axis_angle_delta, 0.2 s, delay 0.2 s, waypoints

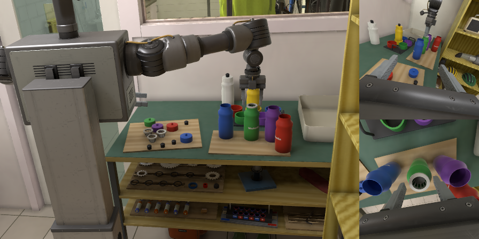R 431 -633 187, 0 0 -100, -11 -99 0, 64. L 399 -157 233, 18 -97 -18, -98 -18 0, 96. Base. Camera -1134 -446 830, 91 8 -41, 6 -100 -7

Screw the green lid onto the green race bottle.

right position: 2.3 6.5 2.2; rotation: 0.01 -0.01 1.00 13.0; gripper: 7.5
left position: 0.0 0.0 0.0; rotation: 0.88 0.27 -0.38 0.4
base: 0.0 0.0 0.0
